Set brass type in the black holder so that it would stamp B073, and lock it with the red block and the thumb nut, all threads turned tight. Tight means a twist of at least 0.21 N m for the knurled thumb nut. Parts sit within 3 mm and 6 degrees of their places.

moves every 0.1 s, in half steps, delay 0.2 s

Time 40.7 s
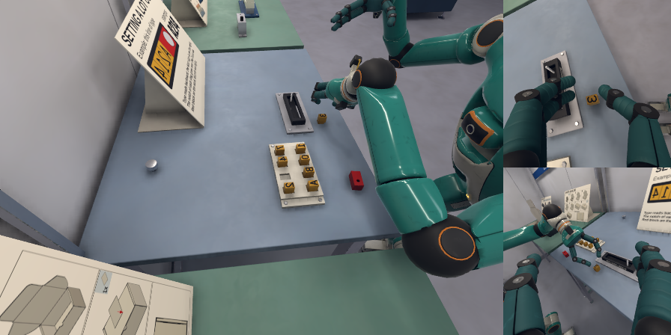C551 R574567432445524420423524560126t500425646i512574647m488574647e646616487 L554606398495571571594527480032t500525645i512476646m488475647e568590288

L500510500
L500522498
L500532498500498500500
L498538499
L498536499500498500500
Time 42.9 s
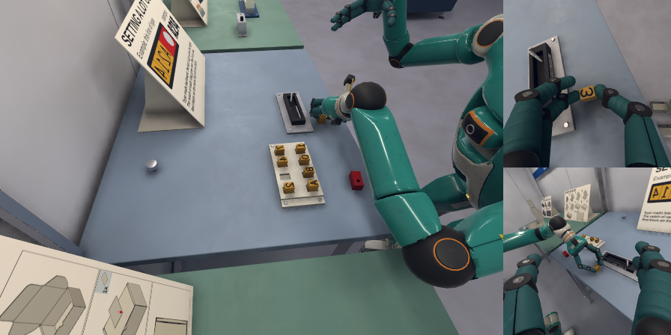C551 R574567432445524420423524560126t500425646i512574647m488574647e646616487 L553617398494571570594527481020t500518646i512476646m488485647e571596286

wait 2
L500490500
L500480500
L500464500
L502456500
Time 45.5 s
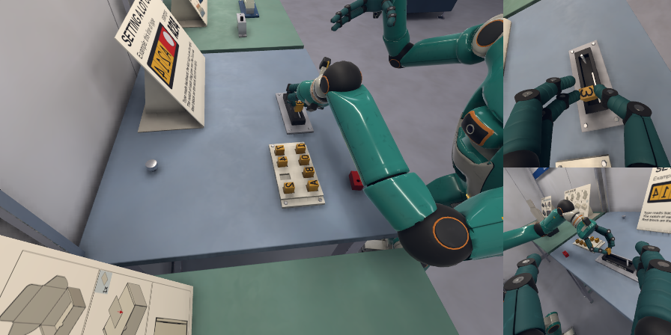C551 R574567432445524420423523560126t500425646i512574647m488574647e646616487 L535607399488570570594531486020t500518646i512476646m488485647e568589291

L498518499
L500514498
L499510496
L499506496
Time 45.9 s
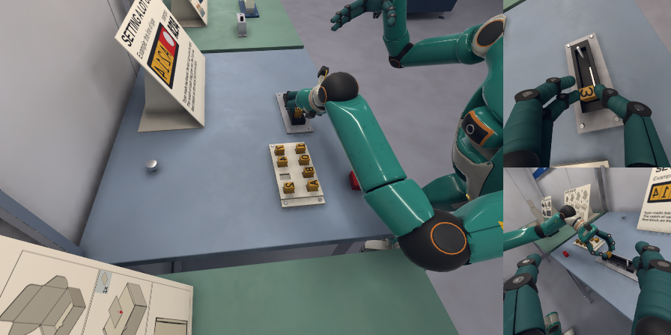C551 R574567432445524420423524560126t500425646i512574647m488574647e646616487 L534612398488570570594531486020t500518646i512476646m488485647e568592290

L500504498
hold
Lt500500499m500501499
Lm500501498
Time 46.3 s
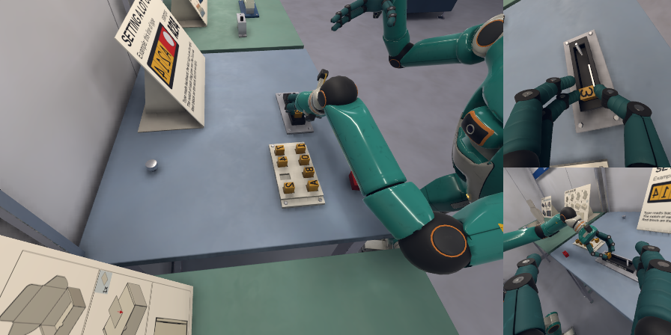C551 R574567432445524420423523560126t500425646i512574647m488574647e646616487 L534614398488570570594531486020t500517646i512476646m488485647e569592290

Lt500499498m500502497
Lt500508499m500494499
Lt500515499m500488500
Lt500520499m500485501
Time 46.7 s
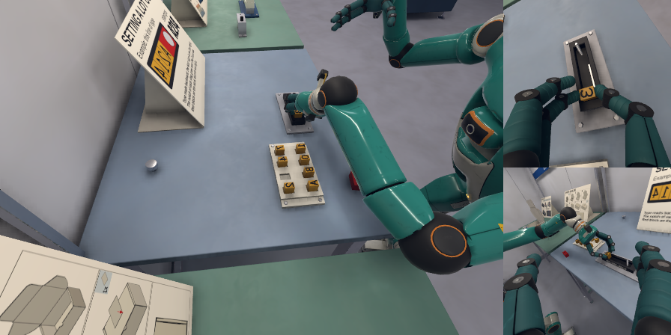C551 R574567432445524420423524560126t500425646i512574647m488574647e646616487 L534614398488570570594531486022t500519645i512476646m488484646e569593290

Lt500512500m500495501
Lt500498501m500501501
L502500500t500491501m500504500
Lt500491501
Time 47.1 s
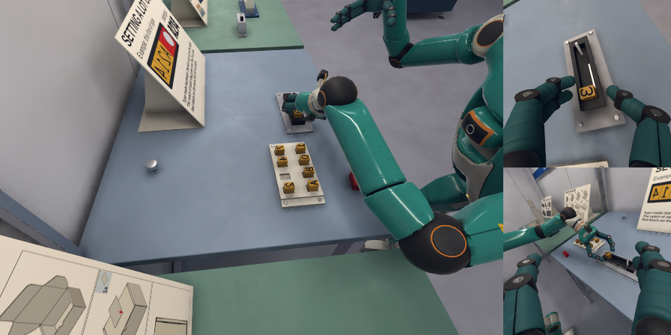C551 R574567432445524420423524560126t500425646i512574647m488574647e646616487 L534614398488570570594531486045t500536644i512476646m488472647e569593290

hold
hold
Lt500499500
hold
hold
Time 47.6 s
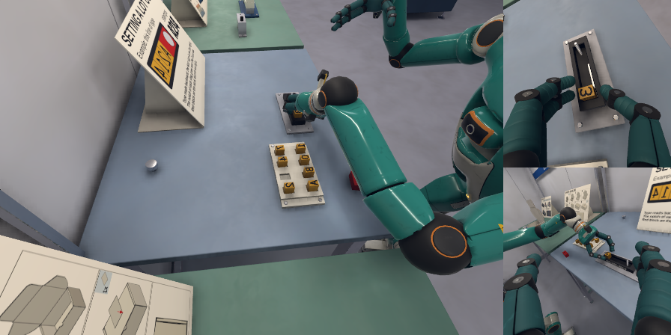C551 R574567432445524420423524560126t500425646i512574647m488574647e646616487 L535614398488570570594531486033t500526645i512476646m488475647e569593289

L500488500t500499500
L500474500
L497460495
L492456484
L481466457
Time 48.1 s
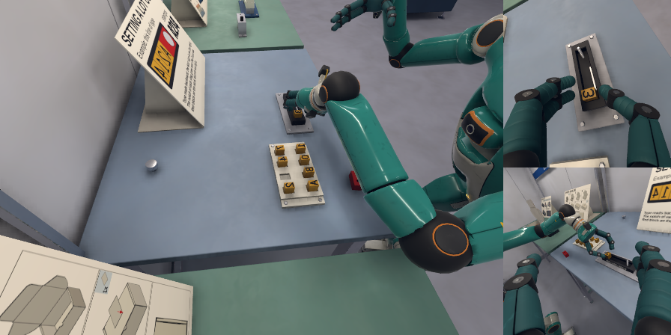C551 R574567432445524420423524560126t500425646i512574647m488574647e646616487 L535610398488570570594531486033t500525645i512476646m488475647e568591290

L470482433500500498500
L463496419499500496500
L457498412499500496500
L458500410497498497500
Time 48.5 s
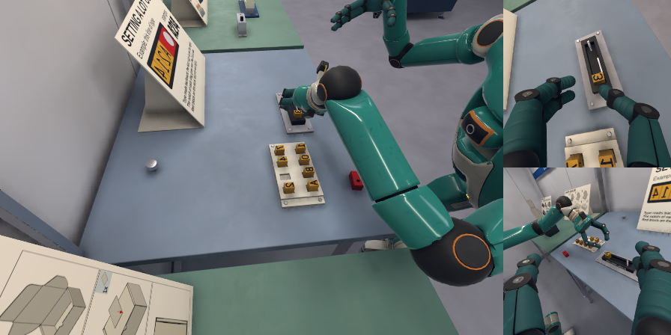C551 R574567432445524420423524560126t500425646i512574647m488574647e646616487 L529604387488570570594530486033t500525645i512476646m488475647e569587284

L459500413
L468500430500500498500
L477500452
L488500476500500498500
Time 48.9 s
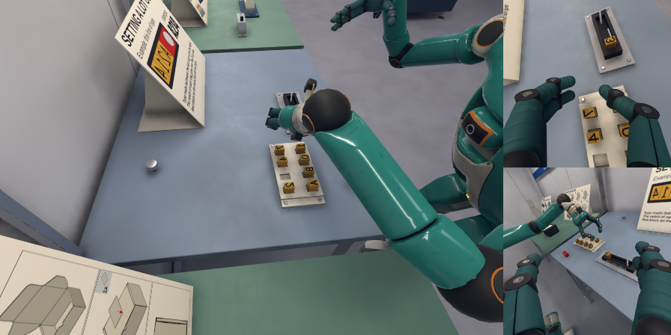C551 R574567432445524420423524560126t500425646i512574647m488574647e646616487 L520604368489571569595528486033t500525645i512476646m488475647e572586274

hold
hold
hold
L502510500
L502520500498498500500
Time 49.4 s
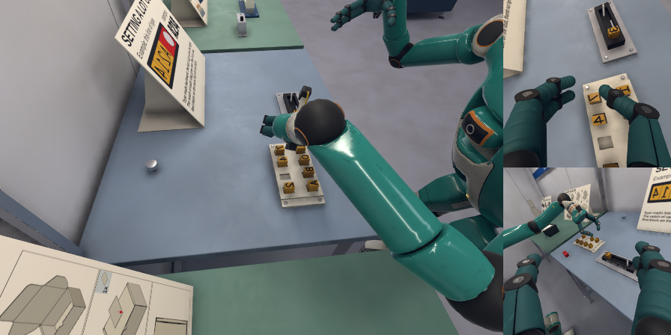C551 R574567432445524420423524560126t500425646i512574647m488574647e646616487 L518604363490571569595527486033t500525645i512476646m488475647e573586271

L502530500
L502536500
L500538500
L500530500500498500500
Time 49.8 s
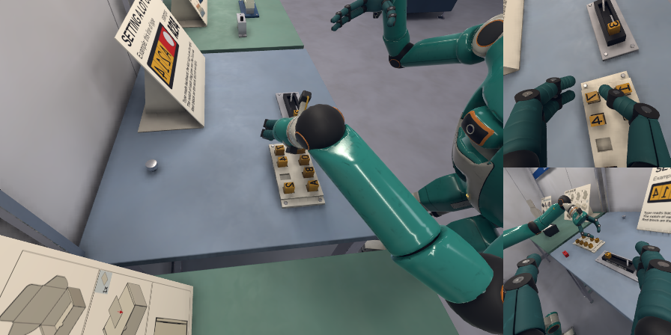C551 R574567432445524420423524560126t500425646i512574647m488574647e646616487 L518608363489572568595527487033t500525645i512476646m488475647e574587270

L500522500
L500514500
L500506500
L500502500
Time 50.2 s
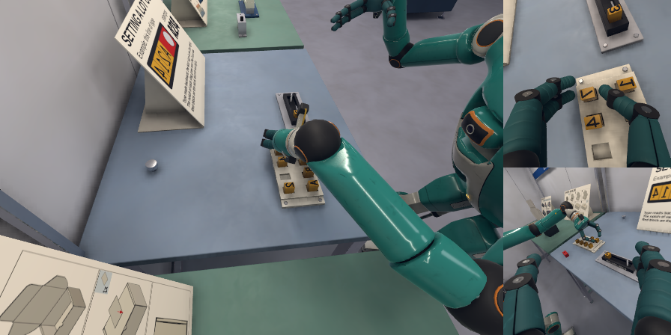C551 R574567432445524420423524560126t500425646i512574647m488574647e646616487 L519615363489572568596527488033t500525645i512476646m488475647e575590270

hold
hold
Lt500491500m500510500
hold
hold
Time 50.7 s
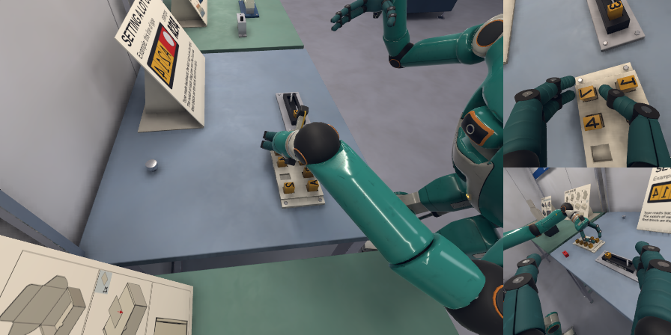C551 R574567432445524420423523560126t500425646i512574647m488574647e646616487 L519616363488572568595527488033t500525645i512476646m488475647e575591270

Lt500497500
Lt500496500m500505499
Lt500494499m500507498
Lt500493498m500509497
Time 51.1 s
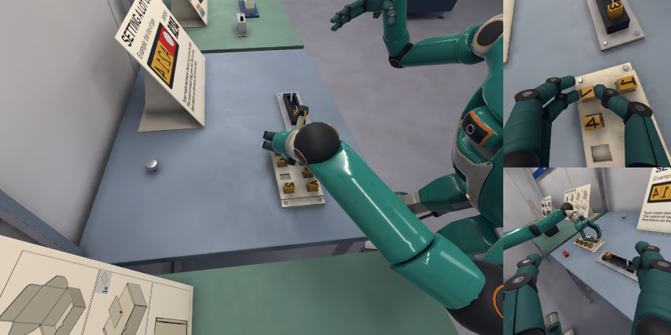C551 R574567432445524420423524560126t500425646i512574647m488574647e646616487 L519615363488572568595527488021t500518646i512476646m488483647e575591270

Lt500492497m500510496
Lt500492497m500512496
Lm500514495
hold
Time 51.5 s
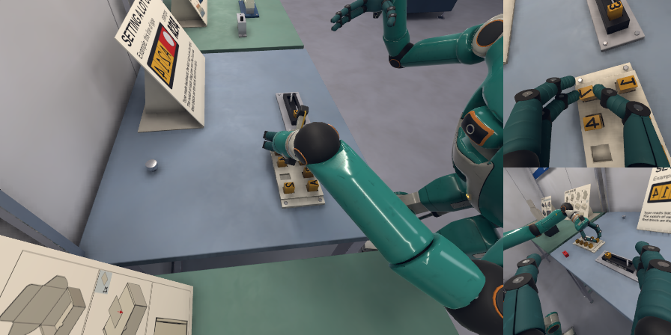C551 R574567432445524420423524560126t500425646i512574647m488574647e646616487 L519615363488572568595527488019t500516646i512476646m488483647e575591270

hold
L500486500
L500470502
L504456507
L509452520
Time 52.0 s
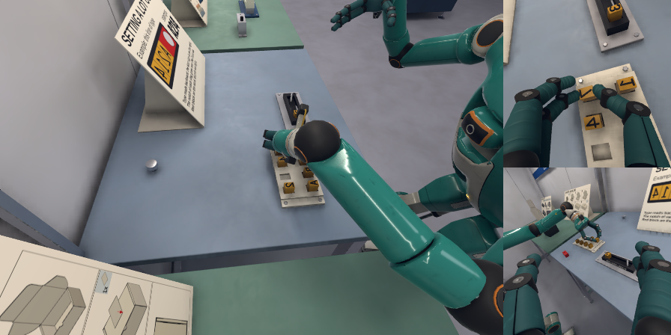C551 R574567432445524420423524560126t500425646i512574647m488574647e646616487 L519614363488572568596527488019t500516646i512476646m488484647e575590270

L519464549
L528484577
L535496594
L539500602
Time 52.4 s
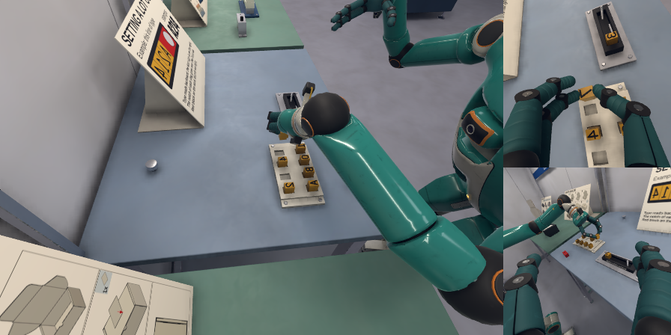C551 R574567432445524420423523560126t500425646i512574647m488574647e646616487 L522605371488572568595527488019t500516646i512476646m488484647e573586273

L540500601
L539500597
L531500579
L521500557
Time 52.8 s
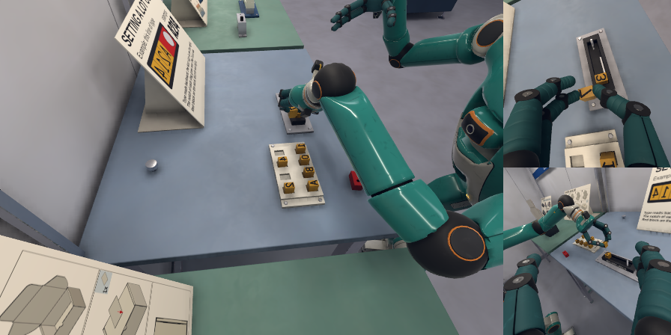C551 R574567432445524420423524560126t500425646i512574647m488574647e646616487 L530605393488572568595527488019t500516646i512476646m488484647e568586287

L511500528
L504500509
L500500500
hold
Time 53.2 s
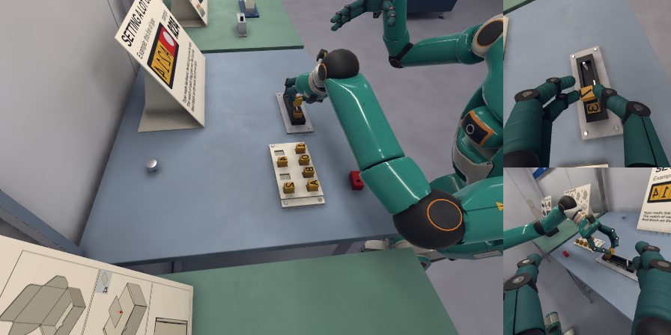C551 R574567432445524420423524560126t500425646i512574647m488574647e646616487 L534605403488572568595527488019t500516646i512476646m488484647e566586296

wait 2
L500508498500504502500
L501516496499508504500
L501524496
L502526500
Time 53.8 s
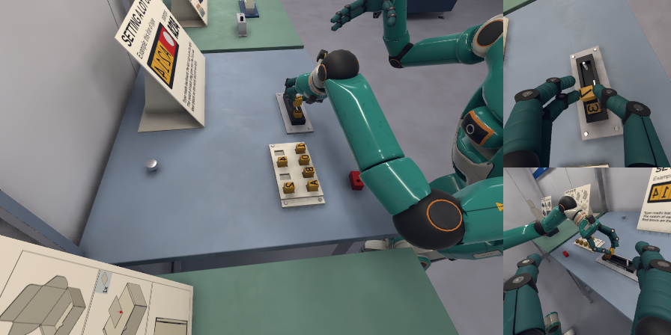C551 R574567432445524420423523560126t500425646i512574647m488574647e646616487 L534606403489572569595528487019t500516646i512476646m488484647e566586296

L500524500
L498518499
L497514497
L499510496
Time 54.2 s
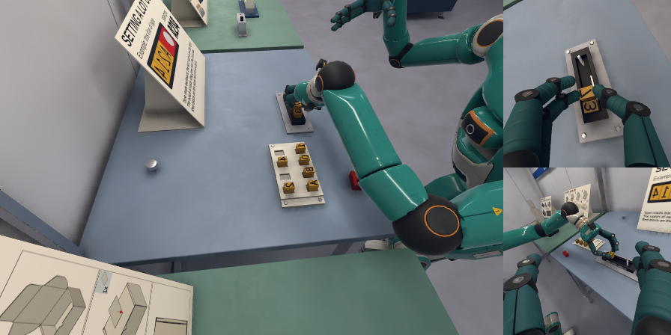C551 R574567432445524420423524560126t500425646i512574647m488574647e646616487 L534611402489572568594529484019t500516646i512476646m488484647e567589295

L499506496
L500506498
L500504498
hold
